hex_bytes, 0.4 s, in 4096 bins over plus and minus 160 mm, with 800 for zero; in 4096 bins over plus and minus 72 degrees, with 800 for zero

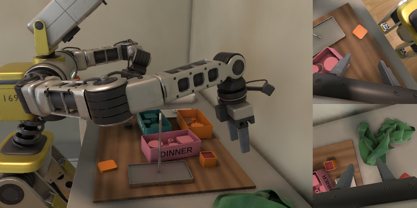R 222 326 630, 25 97 4, 15 0 -99, 56. L -109 364 919, -27 90 -34, -79 0 61, 70. Base. Camera 1310, 1 34 94, 100 -2 0

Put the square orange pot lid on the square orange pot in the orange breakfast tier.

8008008008008008007D8AFD6EE99D7328C89695BF800800800
